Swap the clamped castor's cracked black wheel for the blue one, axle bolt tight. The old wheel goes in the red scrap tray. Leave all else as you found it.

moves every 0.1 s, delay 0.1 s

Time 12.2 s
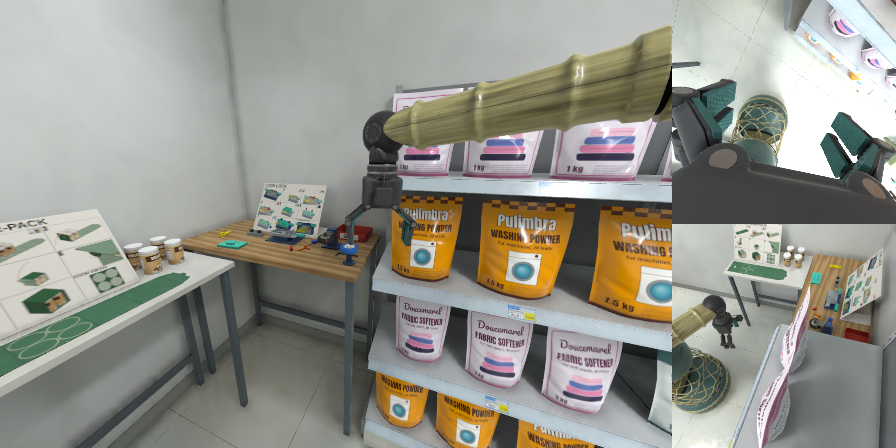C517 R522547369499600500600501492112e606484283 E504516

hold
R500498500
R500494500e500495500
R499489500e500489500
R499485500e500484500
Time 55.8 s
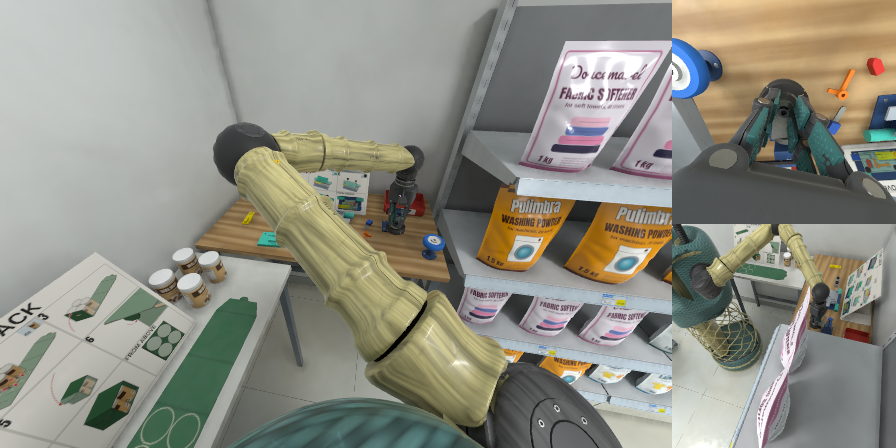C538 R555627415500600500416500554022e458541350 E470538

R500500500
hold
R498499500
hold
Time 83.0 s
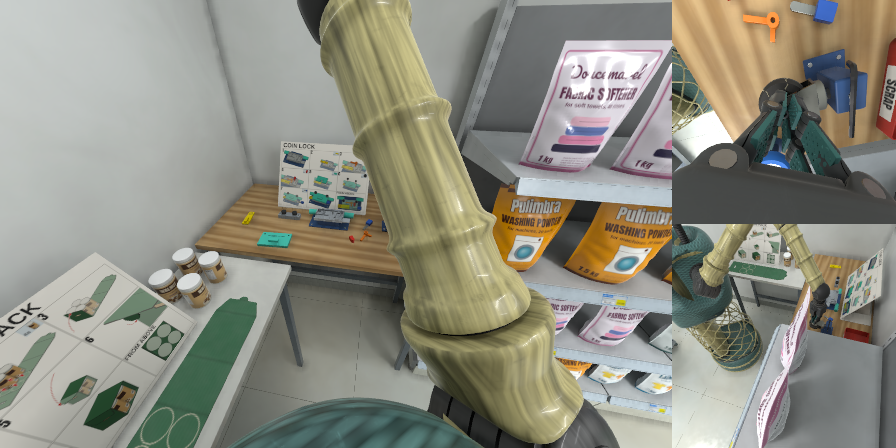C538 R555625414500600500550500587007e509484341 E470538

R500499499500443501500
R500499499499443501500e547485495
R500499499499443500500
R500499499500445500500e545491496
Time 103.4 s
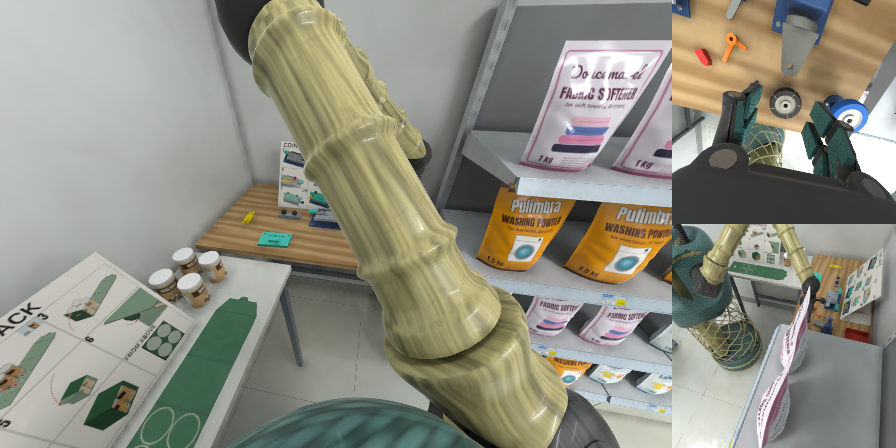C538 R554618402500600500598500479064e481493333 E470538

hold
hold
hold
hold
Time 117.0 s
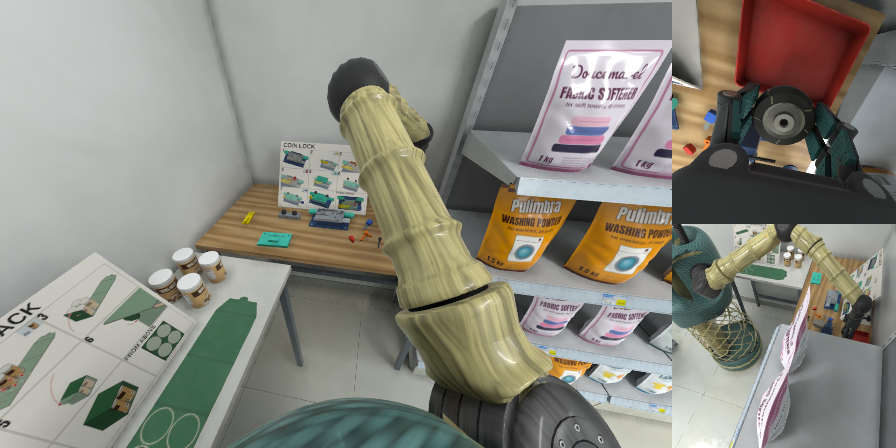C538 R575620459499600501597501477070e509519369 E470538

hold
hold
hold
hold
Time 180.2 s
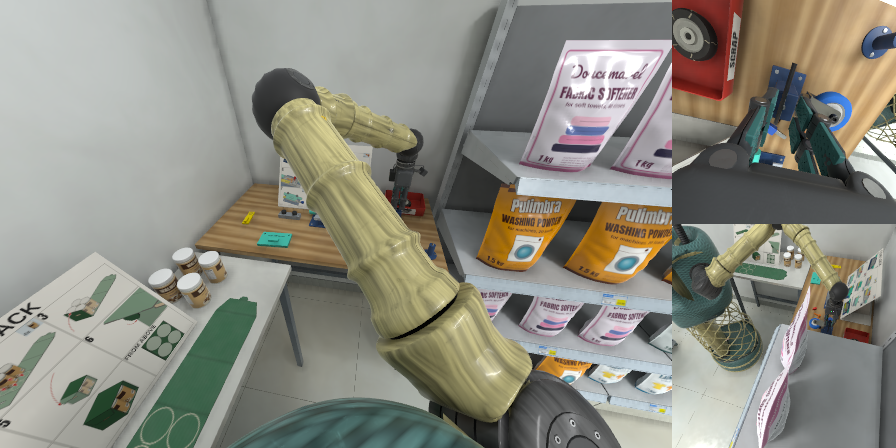C538 R559620434501600500479500402027e477522355 E470538

hold
hold
hold
hold
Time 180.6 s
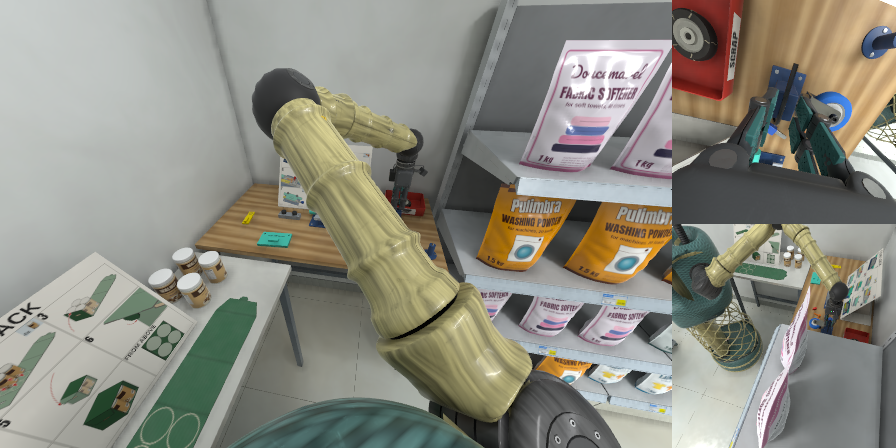C538 R559620434501600500479500402027e477522355 E470538

hold
hold
hold
hold
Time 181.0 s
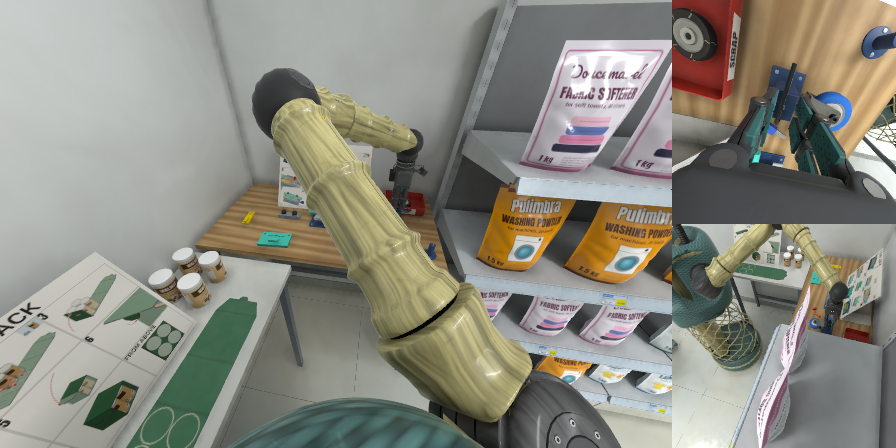C538 R559620434501600500479500402027e477522355 E470538

hold
hold
hold
hold
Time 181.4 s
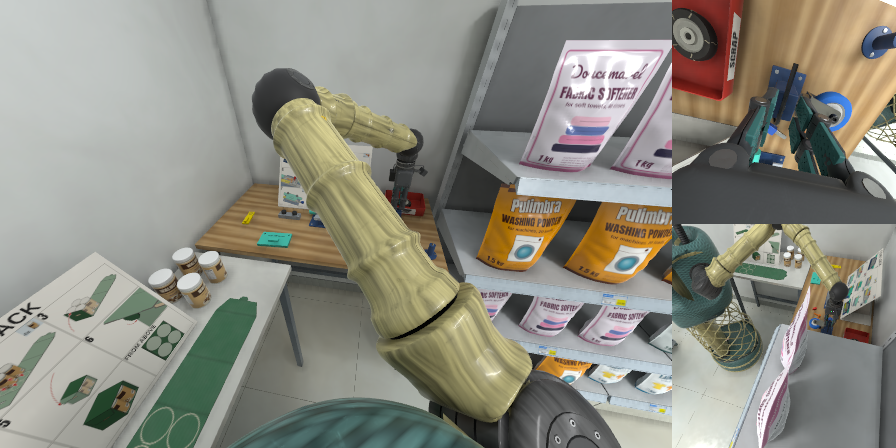C538 R559620434501600500479500402027e477522355 E470538

hold
hold
hold
R501504500
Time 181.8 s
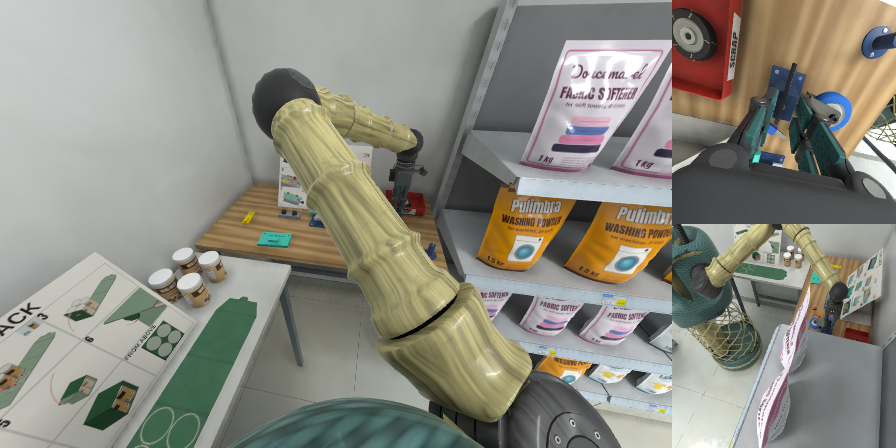C538 R559620434501600500479500402027e477522355 E470538

R503508500500500500488
R502507500
hold
hold
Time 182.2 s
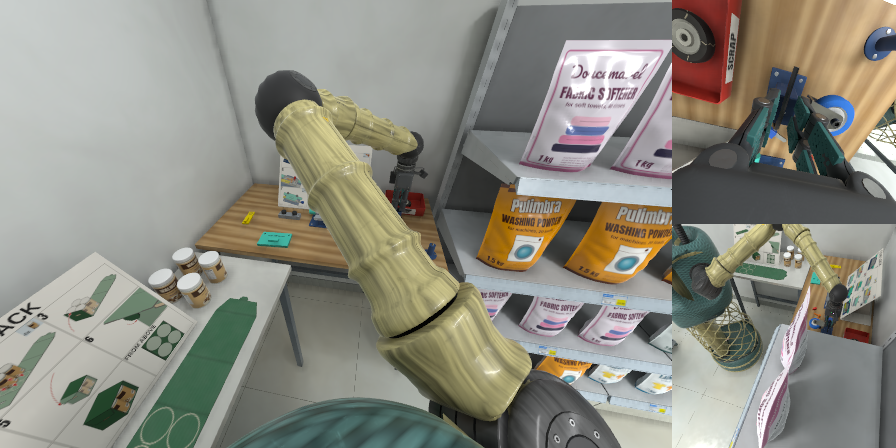C538 R560623434500600500479500402015e478522356 E470538

R500499500
R500502500
R500506500
R500507500
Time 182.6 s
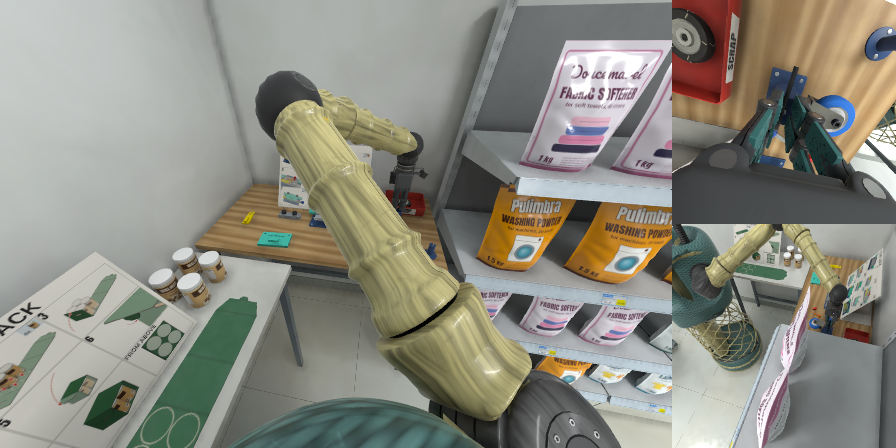C538 R560623434500600500479500402015e478523357 E470538

R500505499
R500504499
hold
R500504500499500500493
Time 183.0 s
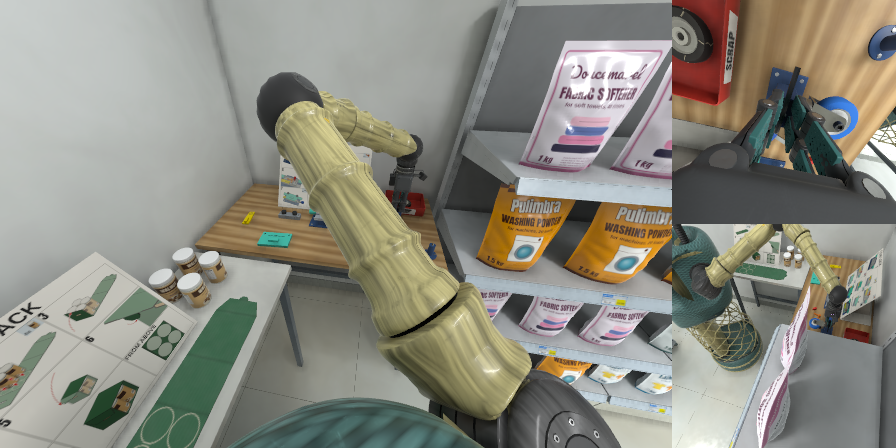C538 R560624435500600501479501402015e479523357 E470538

R500504500500500500493
R500503500500500500494
R500503499
hold
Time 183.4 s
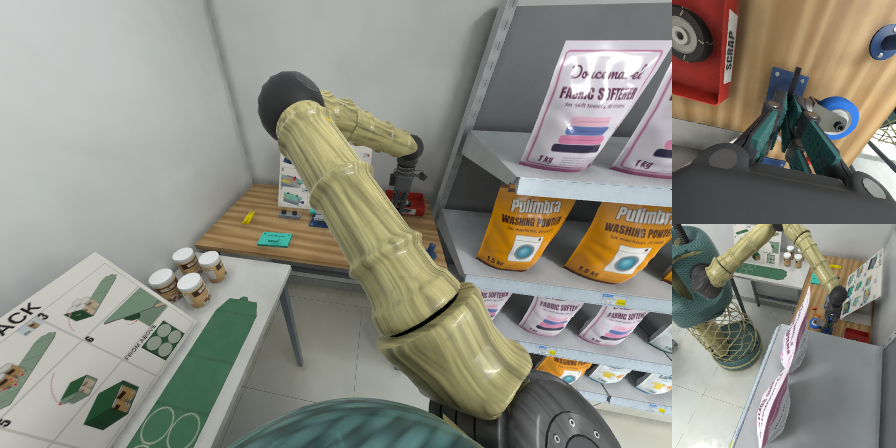C538 R560624435500600501479500402006e479523357 E470538

hold
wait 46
R500492499e497500498
R500481499
R500474499500499499500
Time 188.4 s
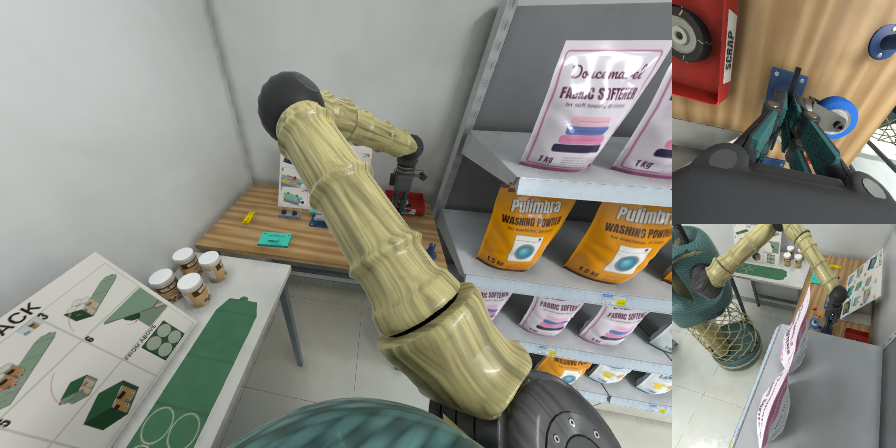C538 R560624434500600500479500402006e479523357 E470538

R500475498500498500500
R501484496500491500500
R503495493500483500500e503490496
R504501489500474500500e505488495
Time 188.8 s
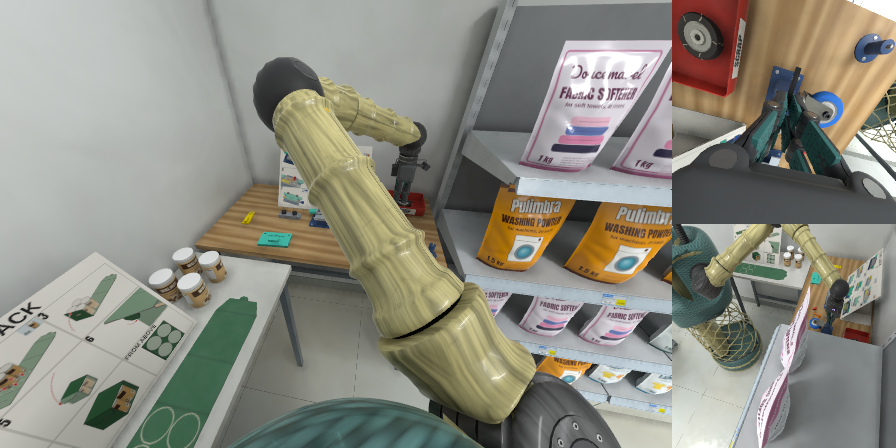C538 R560614433500600500489500401006e479516353 E470538

R505502486500468500500e509483494
R505501484500466500500e511480493
R506500485499467500500e512480493
R504501489499473500500e511483494
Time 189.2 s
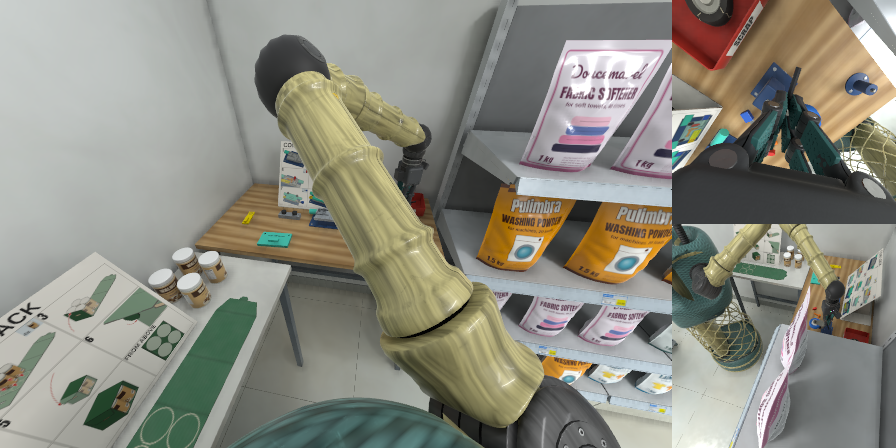C538 R563615428500600501535501406006e484509351 E470538

R503501492500481500500e508488496
R501500496500490500500
hold
hold
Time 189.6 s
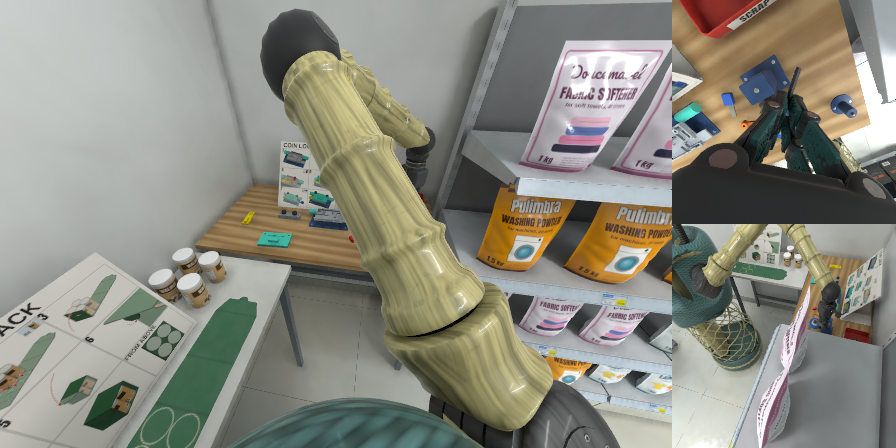C538 R564616425500600500556500417006e486505350 E470538

hold
hold
hold
hold
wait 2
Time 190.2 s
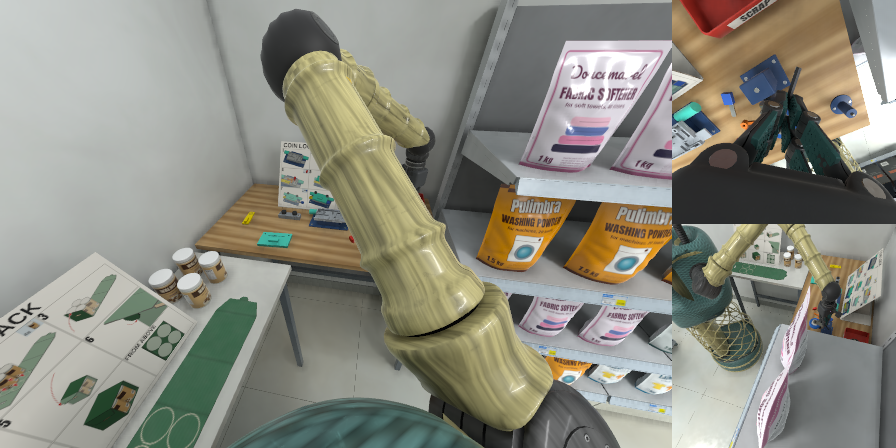C538 R564616425500600500556500417006e486506349 E470538

R497501496500491500500
R493502493500482500500
R492501492500480500500
R494501493500483500500e502492494
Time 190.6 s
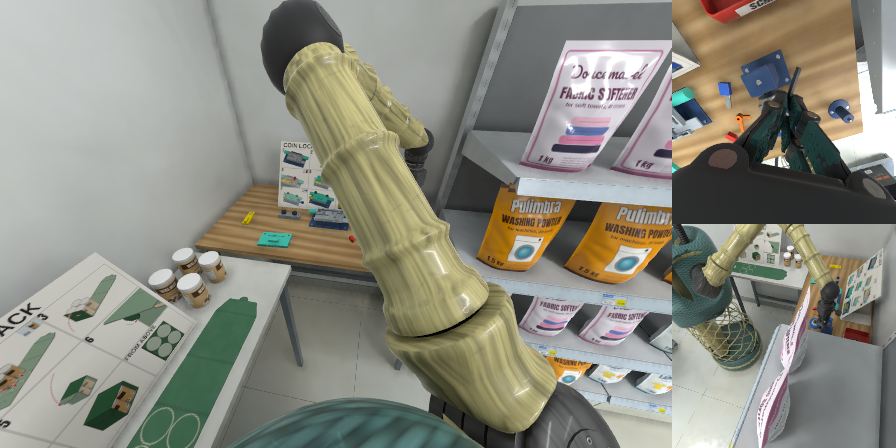C538 R562616423500600500571500430006e487502347 E470538

R496503497500490500500
R498505499
R500504501
R500501501500501500500
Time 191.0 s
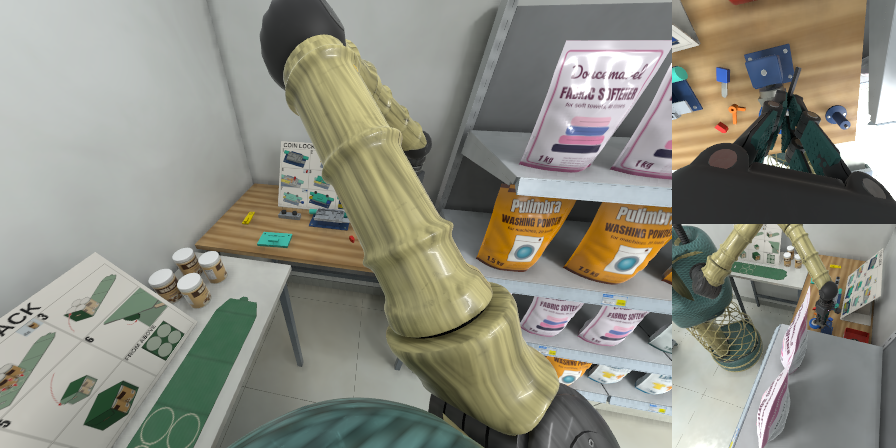C538 R561618422500600500577500437006e487501347 E470538

R499501500
R498501499500502500500
R499501497
R501501496500502500500
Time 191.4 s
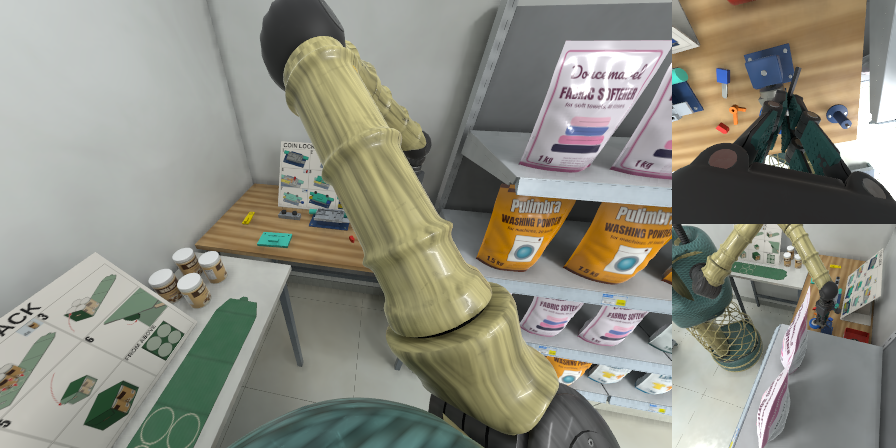C538 R560618422500600500576500435006e487502347 E470538

R502501498
R503500499
R503500501500502500500
hold
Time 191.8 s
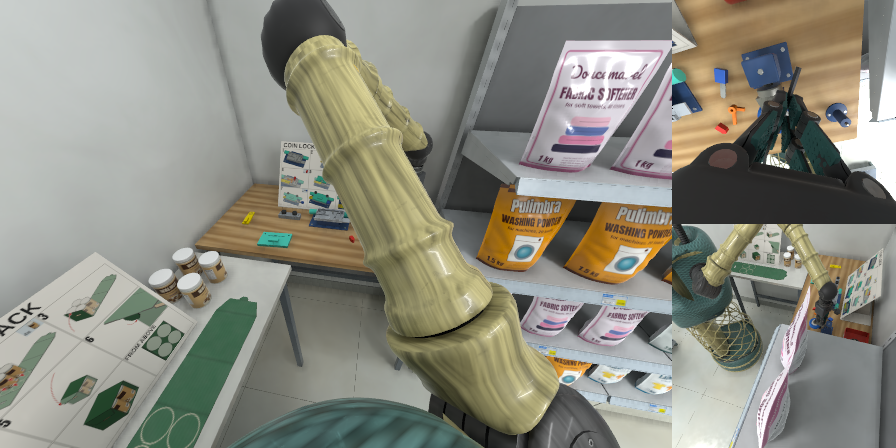C538 R561618421499600500575500434006e488501347 E470538

R500500501501502499500
R498500501
R498500500500501500500
R498500499500501500500
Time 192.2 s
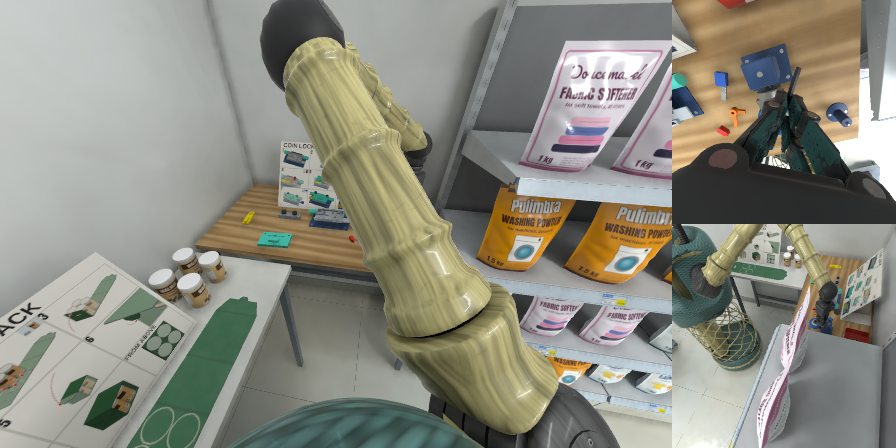C538 R561618422500600500573500432006e487502347 E470538

R500500498500502500500
R500500497500502500500
R502500497500505500500
R503500498500509500500
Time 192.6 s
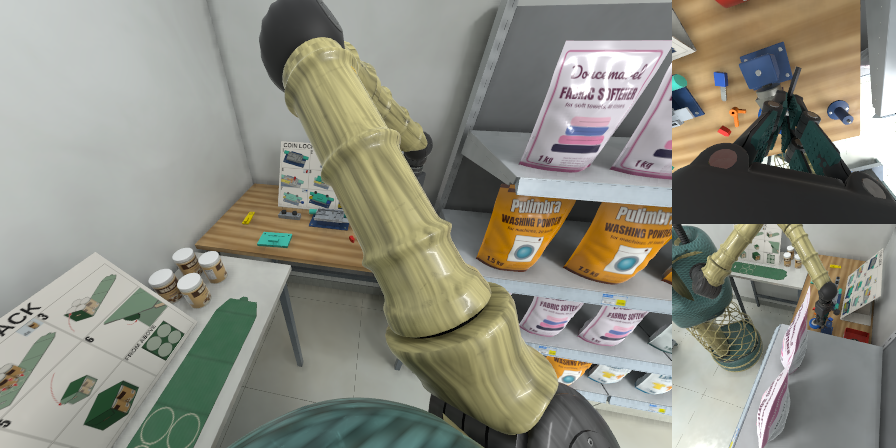C538 R561618421500600500570500429006e487502347 E470538

R503500498500511500500e494507502
R502500498500511500500
R502500497500511499500
R502500497501512499500
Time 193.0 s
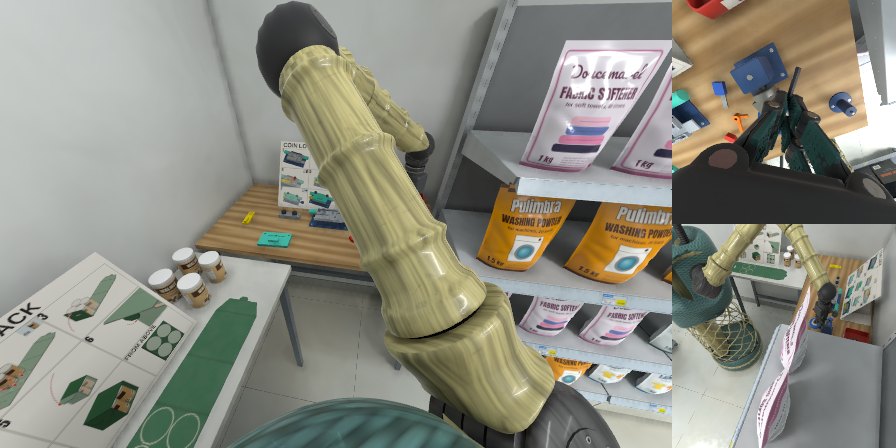C538 R563618420500600500559500420006e485504348 E470538

R501501497501512500500
R501500497500510500500
R501500498500506500500
hold
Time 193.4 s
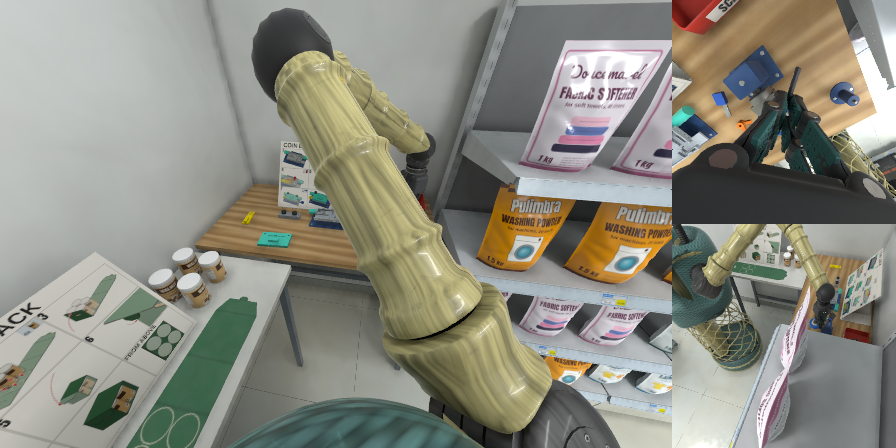C538 R563618419500600500546500411006e483506348 E470538

hold
R500500498500505500500
R501501497500510500500e494507502
R501501496500512500500
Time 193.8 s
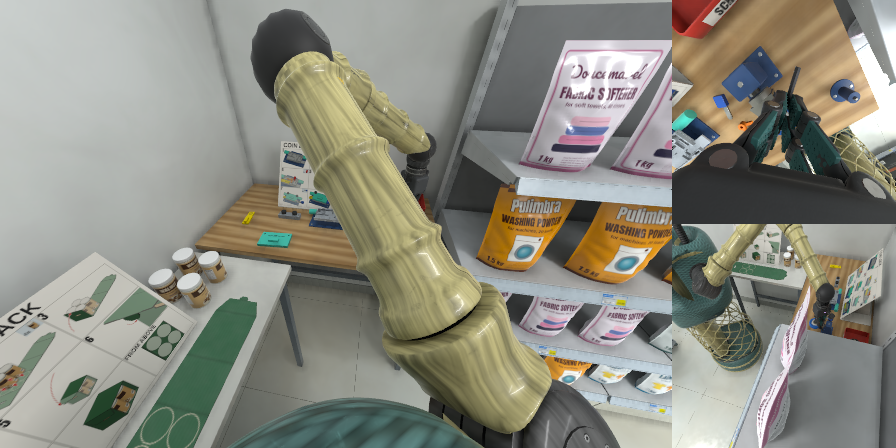C538 R563618419500600501540501408007e482507348 E470538

R501501495500512500500
R501501496500508500500
R501501497499504500500
hold
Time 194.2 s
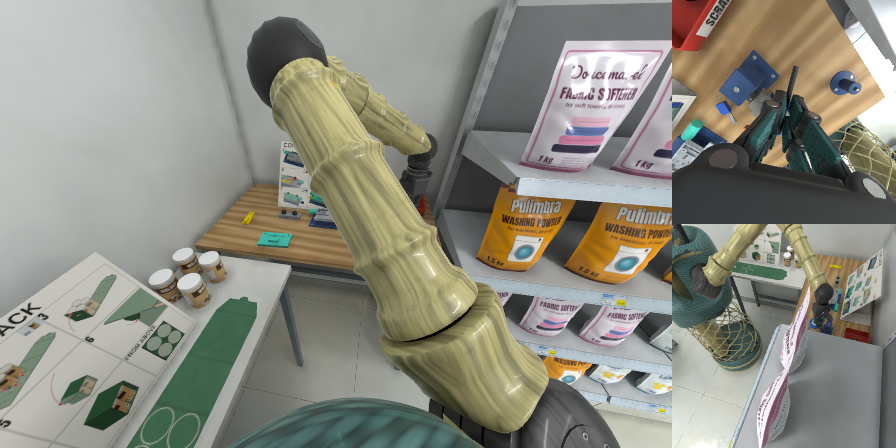C538 R564618418500600501531501405008e481508348 E470538

hold
R500501497500506500500
R501501496500509500500
hold
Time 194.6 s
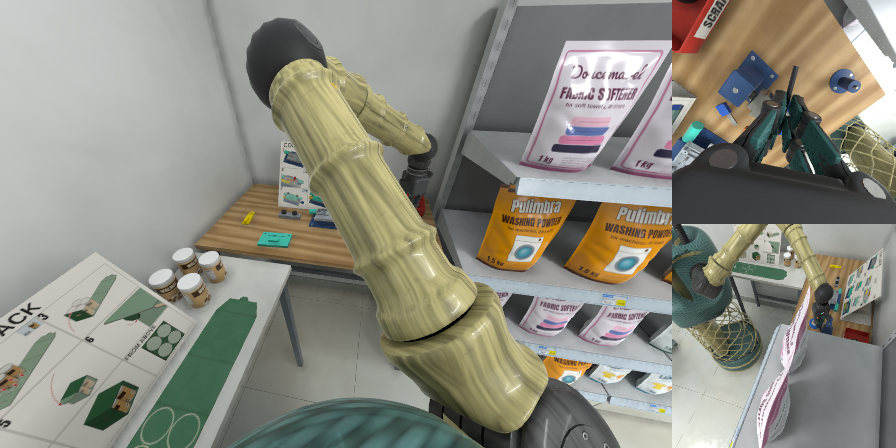C538 R564618417500600501526501404008e481508348 E470538

hold
R501501497499506500500
R501501496499509500500
hold
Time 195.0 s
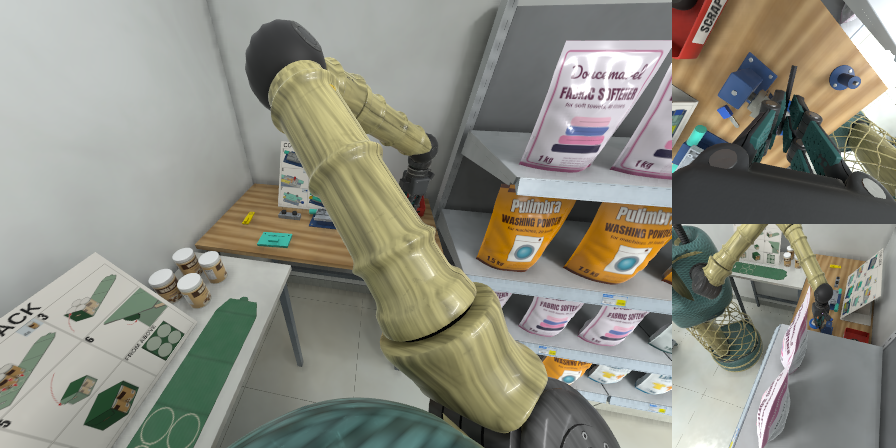C538 R564618417500600501522501403010e480508348 E470538

R501501496499505500495
R501501496499504500495
R501501496499504500495
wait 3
R500501499499496500500e501502502
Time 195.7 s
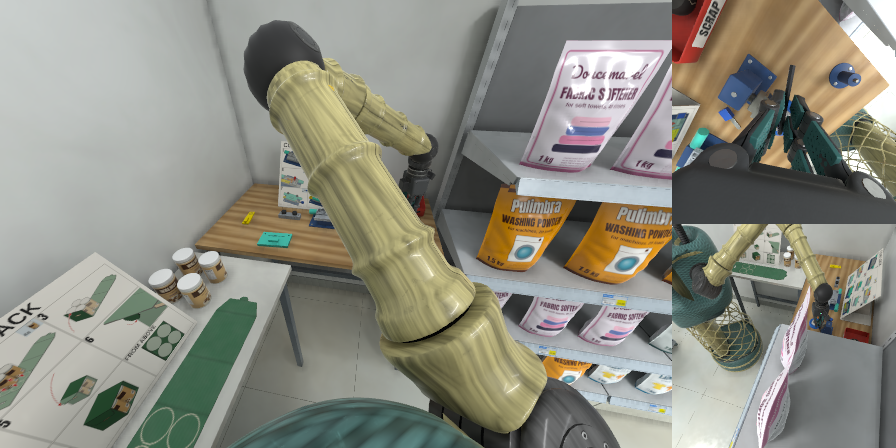C538 R564618417500600501520501402011e480508347 E470538

R499501501499488500500e504499502
R499501503499485500495
R499500505499487500500
R499500503499492500500
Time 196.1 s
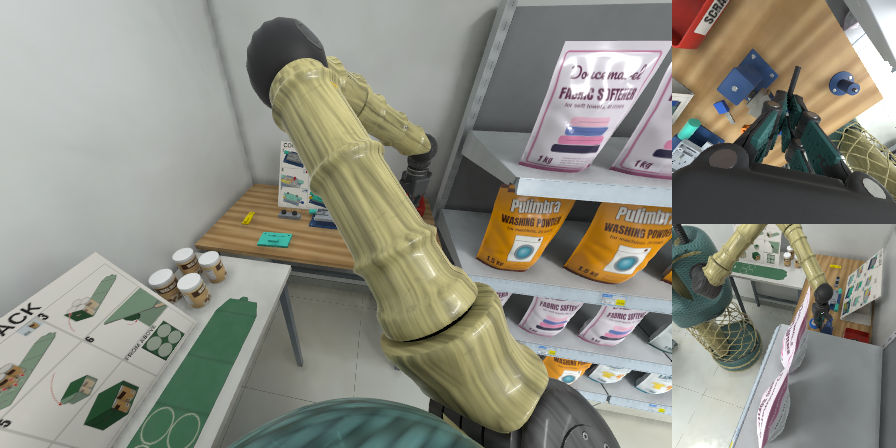C538 R564619418500600501538500407006e482507348 E470538

hold
hold
R500499500501501500500
hold
